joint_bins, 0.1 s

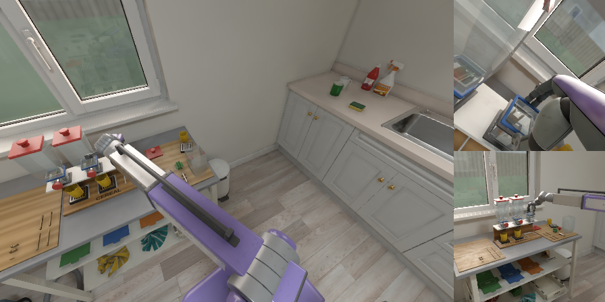R joints -17 91 194 -26 -44 34, 855 199 239, 26 -3 -96, 96 -9 26, 55, tips 15 11 122, 24 81 123, 7 81 123, -9 30 75, -18 31 67. Torso joints 692. Base. Camera 23 125 874, 58 -41 -71, -58 -82 0

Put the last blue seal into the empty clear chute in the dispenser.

128 128 128 128 128 128 111 128 128 128 128 128 128 128 128 128 128 128 128 128 128 128 128 128 128 128
